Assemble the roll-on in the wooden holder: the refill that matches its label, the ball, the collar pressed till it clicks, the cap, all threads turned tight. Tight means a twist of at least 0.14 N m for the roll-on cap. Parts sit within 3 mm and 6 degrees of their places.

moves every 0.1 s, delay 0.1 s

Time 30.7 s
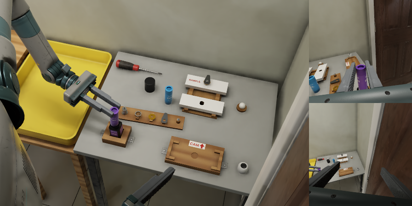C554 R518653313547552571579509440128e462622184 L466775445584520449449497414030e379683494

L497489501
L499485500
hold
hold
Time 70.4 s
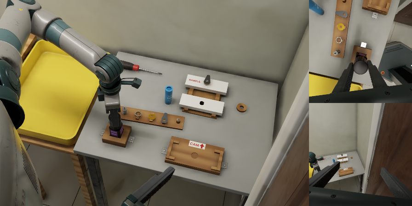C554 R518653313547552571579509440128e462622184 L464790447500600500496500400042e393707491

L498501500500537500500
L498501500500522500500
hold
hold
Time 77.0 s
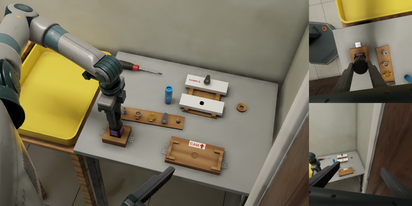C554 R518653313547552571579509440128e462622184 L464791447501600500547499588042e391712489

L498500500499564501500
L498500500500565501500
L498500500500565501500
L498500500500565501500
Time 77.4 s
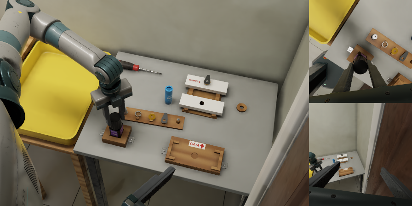C554 R519653313547552571579509440128e462622184 L464791447501600500592499540042e392709490

L498500500500565501500
L498500500500565501500
L498500500500565501500
L498500500501565501500
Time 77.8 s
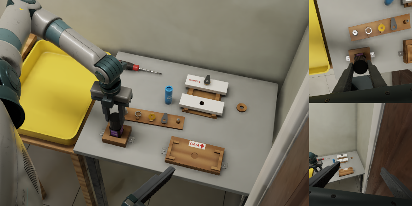C554 R519653313547552571579509440128e462622184 L464791446501600499593499464042e393706492

L498500500501565501500
L498500501501565501500
L498500501500564501500
L499500501500563501500
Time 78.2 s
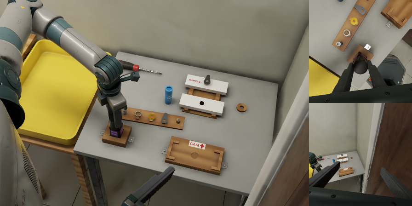C554 R519653313547552571579509440128e462622184 L464791446500600500542500409042e394705492

L499499501500558500500
L499499500501548500500
L499499500501534500500
L499499500501519500500
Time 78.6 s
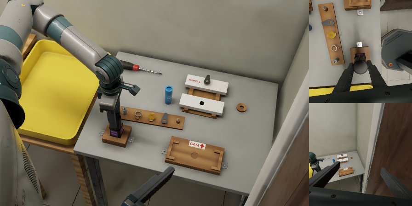C554 R518653313547552571579509440128e462622184 L463791446500600499474499403042e395703493

hold
hold
hold
L499499500501500500511
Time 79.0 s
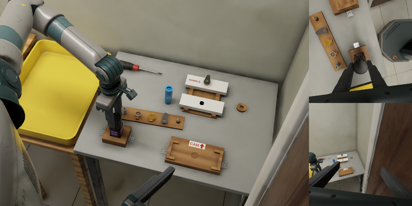C554 R518653313547552571579509440128e462622184 L463791446500600499458499409042e395703493

hold
hold
L499499499500500500500
L499499499500499500500
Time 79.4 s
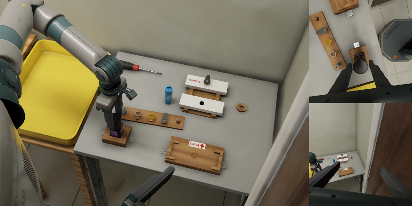C554 R518653313547552571579509440128e462622184 L463791447500600500458500409053e395703493

L499499500500490500500
L499500500500477500500
L499500500500460500500
L499500499500446500500
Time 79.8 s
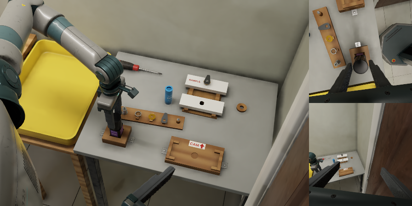C554 R518653313547552571579509440128e462622184 L463791447500600500480500402053e395703493

L500499499500437500500
L500499499500433500500
L499499500500431500500e496510496
L499499500501431500500
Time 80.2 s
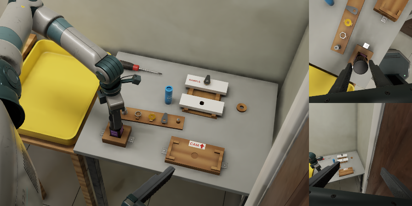C554 R518653313547552571579509440128e462622184 L464791447500600499553500415053e394705492

L499499500501431500500
L499499499501431500500
L499499499500431500500
L499499499500431500500
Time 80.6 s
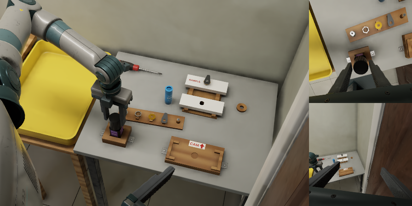C554 R518653313547552571579509440128e462622184 L463791446500600500598500482053e393708491

L500499500500431500500
L499500500500431500500
L499500500500431500500
L499500500500431501500
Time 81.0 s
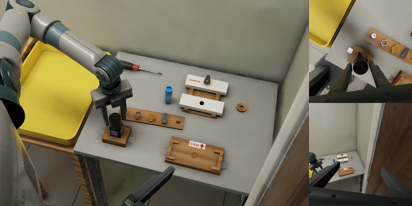C554 R518653313547552571579509440128e462622184 L463791447500600500580500560053e391711490

L499499499500431501500
L499499499501431501500
L499499499501431500500
L499499499501431500500
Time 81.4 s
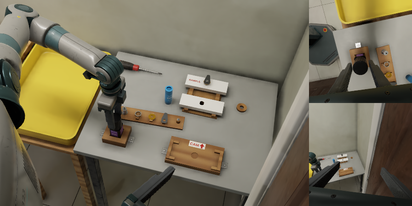C554 R518653313547552571579509440128e462622184 L463791446500600500511500599053e390716488

L499499500500431500500
L499499500500431500500e493522489
L499500500500431500500
L499500499500431500500
